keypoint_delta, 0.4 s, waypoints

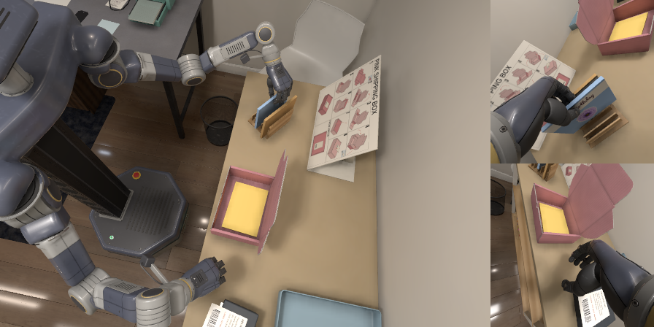R -59 837 38, 0 100 0, 81 0 59, 42, tips 15 19 124, 21 75 125, 4 76 125, -13 75 122, -28 78 110. L 171 821 658, 4 100 -5, -56 6 83, 5, tips 16 -36 124, 21 -57 125, 4 -55 125, -12 -52 122, -27 -53 109. Base. Camera 1753, 6 91 42, 100 -7 0

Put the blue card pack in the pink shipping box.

R500500500496500497503500502t500500501i500500500m500500500r500500500l500501500 L448453480515500482510497489t501480492i499512495m500506497r501504498l500501500 B500500500
